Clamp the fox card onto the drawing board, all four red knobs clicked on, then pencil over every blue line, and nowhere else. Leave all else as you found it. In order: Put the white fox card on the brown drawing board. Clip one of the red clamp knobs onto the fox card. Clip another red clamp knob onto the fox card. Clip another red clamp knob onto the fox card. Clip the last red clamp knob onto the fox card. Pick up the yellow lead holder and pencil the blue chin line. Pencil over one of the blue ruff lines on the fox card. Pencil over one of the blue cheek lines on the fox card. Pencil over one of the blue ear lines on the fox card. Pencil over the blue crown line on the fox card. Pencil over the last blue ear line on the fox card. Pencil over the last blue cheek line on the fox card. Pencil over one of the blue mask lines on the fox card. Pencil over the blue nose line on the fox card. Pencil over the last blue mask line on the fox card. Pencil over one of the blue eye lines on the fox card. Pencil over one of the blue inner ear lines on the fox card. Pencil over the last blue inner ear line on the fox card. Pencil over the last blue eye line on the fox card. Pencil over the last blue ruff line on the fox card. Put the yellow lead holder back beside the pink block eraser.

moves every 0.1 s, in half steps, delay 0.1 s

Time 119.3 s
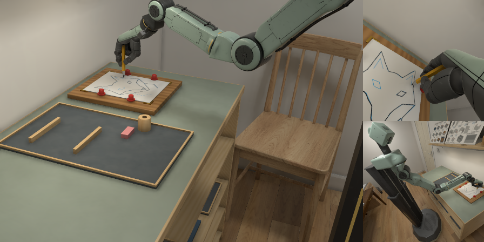C527 R462631620504599514416496554000t527575632i528599651m508553590r487548579e557591550

R492504503
R479504507
R467504510
R465504510
R472504508
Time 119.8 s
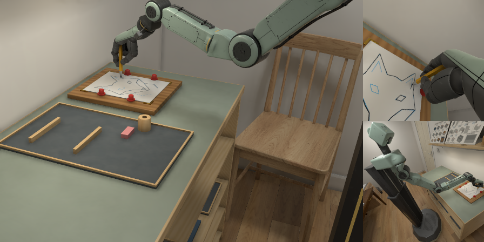C527 R457631622504599514416495554000t527575633i528599651m508553590r487548579e552586552

R482504504
R494504497
R504504490
R513504479
R518504470
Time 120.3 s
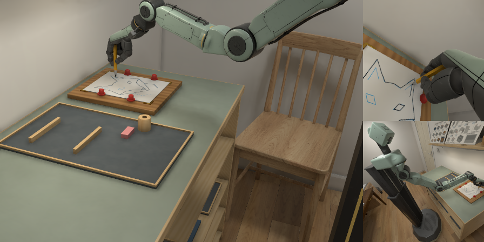C527 R455631621503599515416495554000t527575632i527599651m508553590r487548579e552586552

R520504472
R516502479
R509494489
R501486496
R494486483
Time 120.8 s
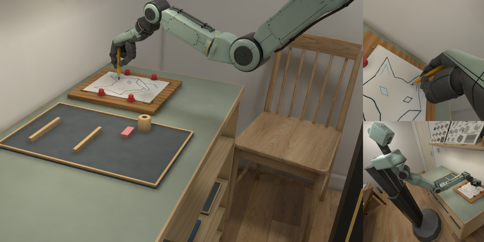C527 R458631616504599515416495554000t527575632i528599651m508553590r487548579e555590548

R489490463
R482496445
R479498436
R482504442
R486506458
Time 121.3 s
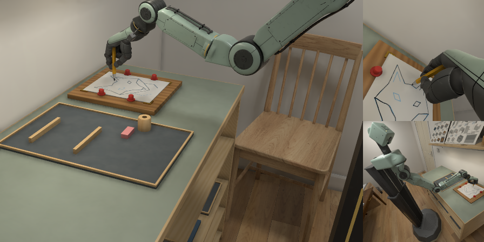C527 R454629603504599515416495553000t527575633i528599651m508553590r487548579e554592542

R492508477
R496510493
R501510501
R503506500
R493504496
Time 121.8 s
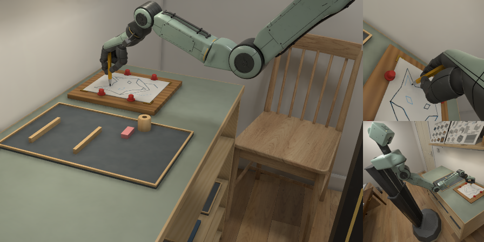C527 R453631599504599515416495554000t527575632i528599651m508553590r487548579e554593540

R482504493
R470504490
R467502490
R475504491
R484504493
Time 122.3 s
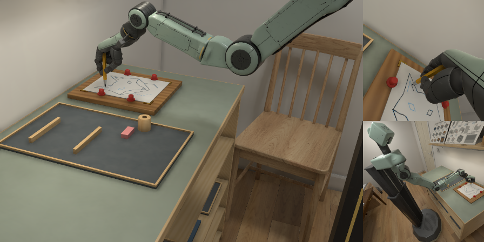C527 R447631597504599515416495554000t527575633i527599651m508553590r487548579e549589540

hold
R497504500
hold
hold
R507504499
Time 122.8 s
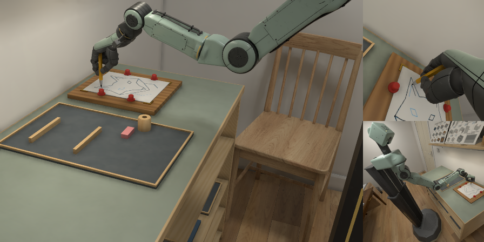C527 R445631596503599515416495554000t527575632i527599651m508553590r487548579e548589540

R513504496
R525504492
R538502487
R537502489
R528502492
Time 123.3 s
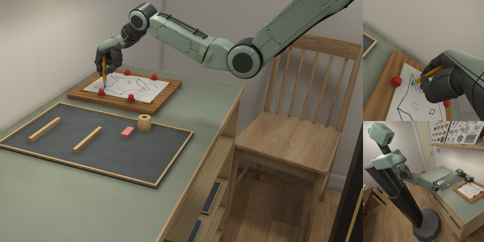C527 R451631594503599515416495553000t528575633i528599651m508553590r487548579e554594538

R514494497
R506488500
R513484501
R525490500
R531500500
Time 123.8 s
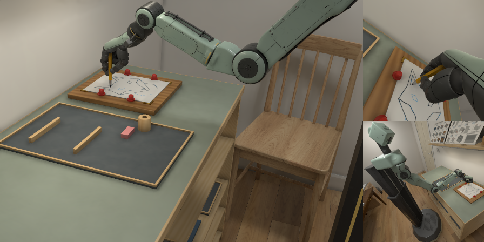C527 R455629593504599515416495554000t528575633i528600651m508553590r487548579e557596537

R530506501
R517510503
R504508501
R499508499
R501508499
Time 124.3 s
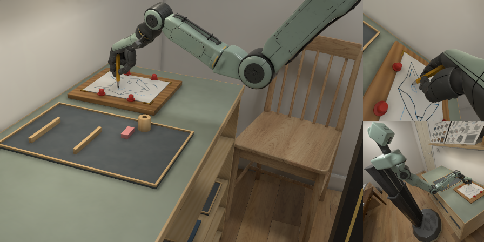C527 R460631594504599514416495553000t528575633i528599651m508553590r487548579e560598536

R504504507
R507504516
R506504520
R506504520
R514502514
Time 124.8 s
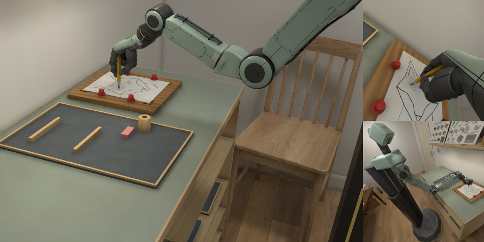C527 R461631596503599514416495553000t529575633i528599651m508553590r487548579e561598538

R523502509
R524502507
R517502506
R504502499
R494504489
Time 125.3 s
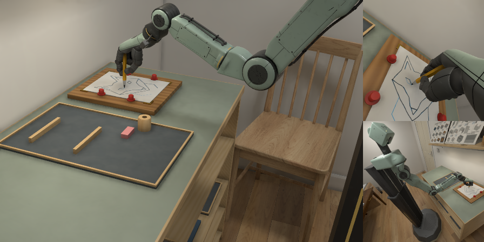C527 R466631599503599514416495553000t528576633i528600651m508553590r487548579e564600538

R493502482
R493502479
R487502484
R483502491
R480502494
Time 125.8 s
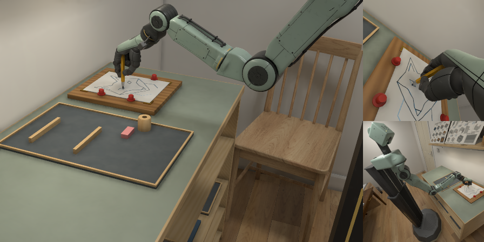C527 R463631595504599515416495554000t528575633i527599651m508553590r487548579e562599536

R482502493
R489494494
R501488499
R525484492
R551490480
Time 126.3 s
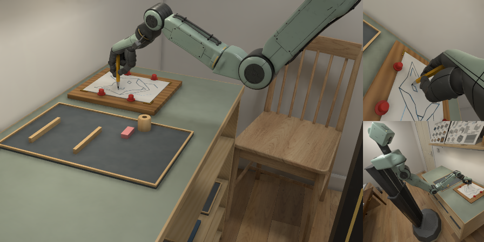C527 R461630593504599515416495554000t528575632i527600651m508553590r487548579e562599535

R561498476
R557506477
R533508487
R508510497
R499510501
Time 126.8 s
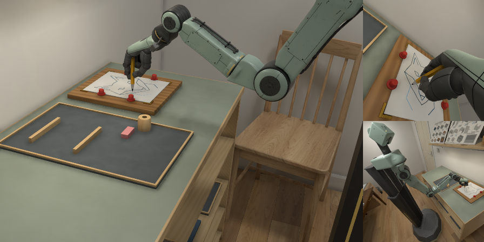C527 R474630588503599515416495553000t528575633i528600651m508553590r487548579e572605531

R501508501
R511504494
R523502489
R530502485
R534502483
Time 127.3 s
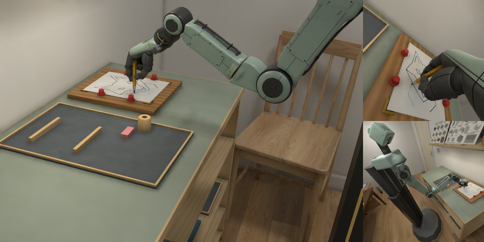C527 R477631587503599515416495553000t529575632i528599651m508553590r487548579e575607529

R530502485
R523502489
R518502499
R518502510
R525502517
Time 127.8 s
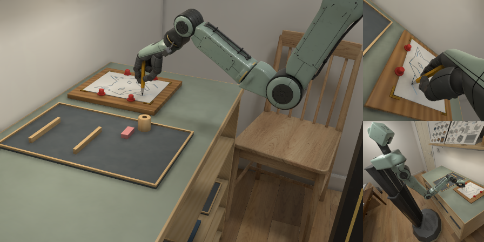C527 R484631584503599515416495553000t529575632i528600651m508553590r487548579e581609527

R531502517
R528502514
R520500509
R511488506
R503472500
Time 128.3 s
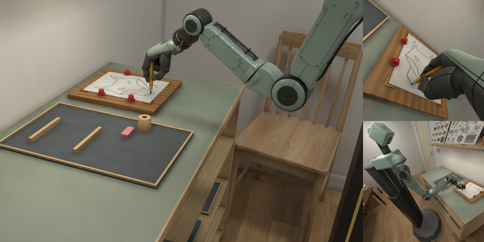C527 R490631587503599514416495553000t529575633i528599651m508553590r487548579e584610527

R497450480499494499500
R497440458499488499500
R497456429499482499500
R496478405496478499500
R496488394496474499500
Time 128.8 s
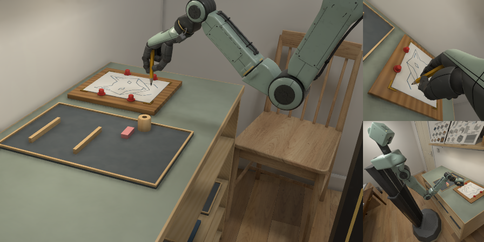C527 R490620576503599514411496544000t529575633i528600651m508553590r487548579e583610525

R496490394496474499500
R496492394496474499500
R496492394496474499500
R496500400496476499500
R497510412496478499500
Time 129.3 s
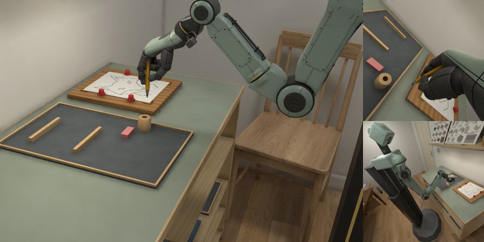C527 R488617547501599512402498522000t529575632i528600651m508553590r487548579e586611518

R500526443496484499500
R499538476
R499528493
R500510500499500501500
hold
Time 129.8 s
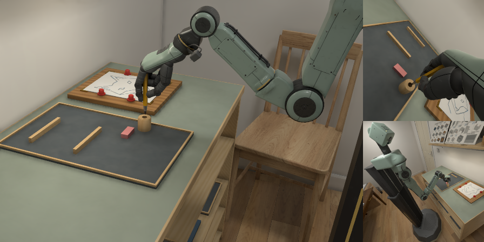C527 R488624536500599510401499513000t529575632i528599651m508553590r487548579e590612516

hold
R499504499
R499510499
R500520500
R500526500
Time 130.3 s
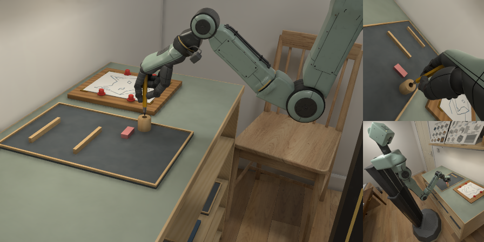C527 R488625536500600510401499513000t529575632i528599651m508553590r487548579e591612516

R500528500
R500526500
R500520500
R500516500
R500510500
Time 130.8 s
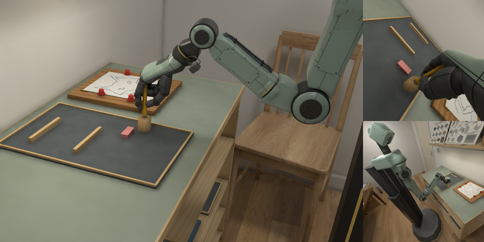C527 R488632536500600510401499513000t529575632i528599651m508553590r487548579e594613515

R500506500
hold
hold
hold
Rt480476513i500510500
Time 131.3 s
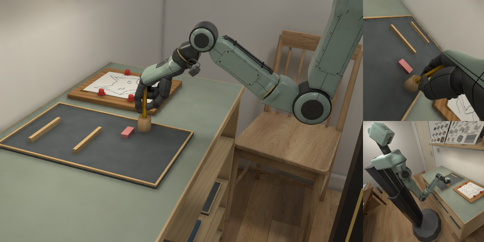C527 R488633536500600510401499513000t529575632i528599651m508553590r487548579e594613515

Rt478464513i500515499
Rt480456514i500519498
Rt492467506i500506499
Rt499483502i500496500
Rt502498499i500492500
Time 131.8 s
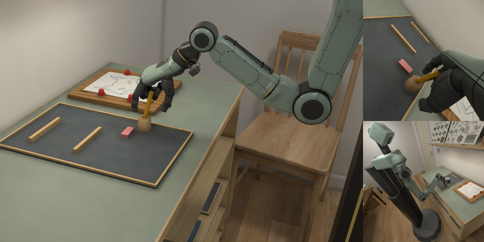C527 R488633536500600510401499513035t507528648i528613650m508553590r487548579e594613515

Rt503504499
hold
Rt502503500
Rt501502500
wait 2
R497468500
